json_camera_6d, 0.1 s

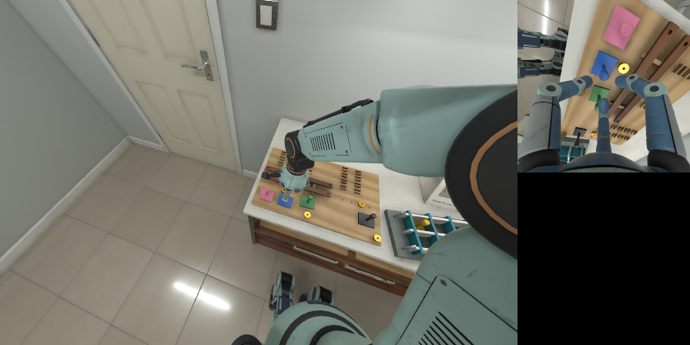R 111 65 627, 1 53 85, 43 -77 48, 39, tips 0 -28 146, 24 14 146, -23 13 146. Base. Head 19 58. Camera 1473, 0 -54 -84
{"arm": {"position": [0.111, 0.065, 0.627], "rotation": [-0.905, -0.356, 0.234, 0.426, -0.768, 0.477], "gripper": 0.039, "thumb": [0.000, -0.028, 0.146], "index": [0.024, 0.014, 0.146], "middle": [-0.023, 0.013, 0.146]}, "base": [0.000, 0.000, 0.000], "head": [0.337, 1.004]}

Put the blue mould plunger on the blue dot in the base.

{"arm": {"position": [0.109, 0.071, 0.638], "rotation": [-0.904, -0.362, 0.226, 0.427, -0.767, 0.478], "gripper": 0.039, "thumb": [0.000, -0.028, 0.146], "index": [0.024, 0.014, 0.146], "middle": [-0.024, 0.014, 0.146]}, "base": [0.000, 0.000, 0.000], "head": [0.337, 1.004]}
